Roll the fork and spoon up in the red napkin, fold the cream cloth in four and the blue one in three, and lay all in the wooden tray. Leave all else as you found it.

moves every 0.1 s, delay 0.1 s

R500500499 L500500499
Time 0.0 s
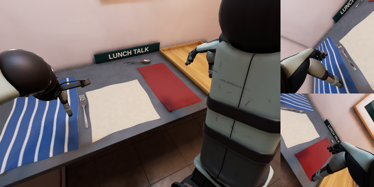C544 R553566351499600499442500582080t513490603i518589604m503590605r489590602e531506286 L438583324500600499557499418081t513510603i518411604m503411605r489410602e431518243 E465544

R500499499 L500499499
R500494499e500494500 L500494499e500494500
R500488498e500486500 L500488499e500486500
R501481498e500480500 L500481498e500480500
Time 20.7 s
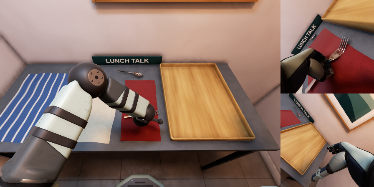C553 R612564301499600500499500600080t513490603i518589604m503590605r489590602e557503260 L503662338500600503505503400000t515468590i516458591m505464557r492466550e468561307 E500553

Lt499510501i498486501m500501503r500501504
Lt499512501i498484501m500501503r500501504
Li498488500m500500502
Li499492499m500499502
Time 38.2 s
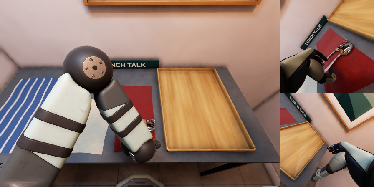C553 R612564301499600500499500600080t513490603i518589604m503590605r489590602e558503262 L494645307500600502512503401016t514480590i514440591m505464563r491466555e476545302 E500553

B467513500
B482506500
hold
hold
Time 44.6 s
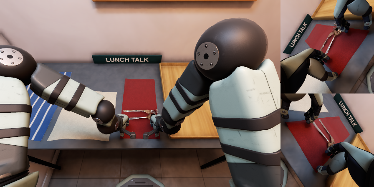C553 R518652312500598482480517596046t513510604i518568605m503569605r490570602e533532295 L482650312500598482479483404046t513490605i518431605m503431605r489431602e433549305 E500553

R501519495509499500500e491530514 L502520496509500500500
R500519497508500500500e492531513 L500519497508500500500
R499517497508500500500e492530511 L500517497508500500500
R500513496 L500510498
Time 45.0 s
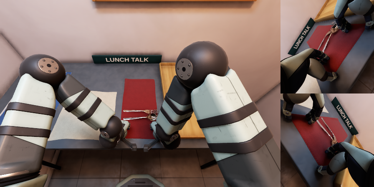C553 R518659310500600497479503598044t513510604i518567605m503568604r490569602e529544301 L482658310500600496479496402046t513490605i518432605m503431605r489431602e443558309 E500553

R500512497500500500500i500502501 L500507499501500500500
Rt501498501i500501501m500501501 L500507500
Lt501501500
Ri501502500 Li500499500
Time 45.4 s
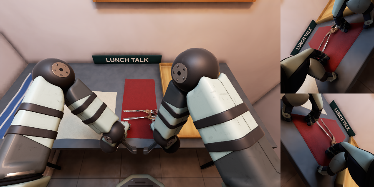C553 R518660311500600502479498598044t512511604i517567605m503568605r490569602e528548303 L482660311501600501479501402045t512490604i518432605m503432605r489431602e446560311 E500553

Rt501501501i501499500m500499501r500498500 Lt501499500i500502500m500501501r500502500
R501509498t501505501i500495500m500496501r500495500e501507503 L500505500t501495500i500505500m500504500r500505500
R501505498r500495500e506505504 Lr500505500
R501505499i500495500m500495500r500495500e508506505 Li500505500m500505500r500505500
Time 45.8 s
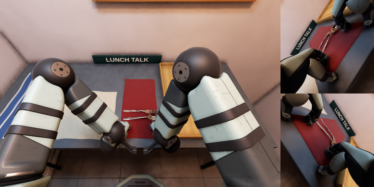C553 R518659311500600501479499598041t512512604i517566605m503566605r490566602e529547303 L483659311500600501479501402044t512490604i518434605m503433605r489434602e447560311 E500553

Rt501505500i500495500m500495500r500495500e509506506 L499504499i500505500m500504500r500505500
Ri500495500m500495500r500495500e509507506 L499504499t501495500i500505500m500504500r500505500
Ri500495500m500496500r500495500e507507505 Lt500495500i500505500m500504500r500505500
R500505500t501506500i500495500m500496500r500495500e508507505 Li500505500m500504501r500505500
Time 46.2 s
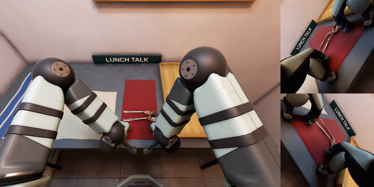C553 R518659310500600501479499598035t512513605i517561605m503561605r490560602e533548304 L482659311501600501479501402037t512487604i518438605m503438605r489440602e447560310 E500553

Ri500495500m500496500r500495500e509507505 L499504500t500495500i500505500m500504501r500505500
R501505500t501506500i500495500m500496500r500495500 Lt500495500i500505500m500504500r500505500
Rt501507500i500495500m500496500r500495500 L499505500t500495500i500505500m500505500r500505500
R501505500i500494500m500496501r500495500 Lt500495500i500505500m500505500r500505500
